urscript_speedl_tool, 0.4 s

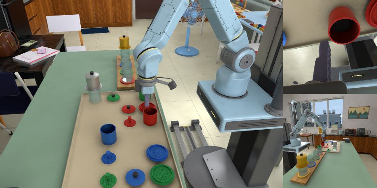R 20 487 702, 0 100 1, -9 -1 100, 72. Base. Camera 1428, 0 54 84, 100 0 0

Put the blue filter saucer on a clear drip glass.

speedl(in_tool([-0.023, -0.234, 0.058, 0.00, 0.00, 0.00]), a=5)
rq_move(2)
set_base([0.000, 0.000, 0.000])
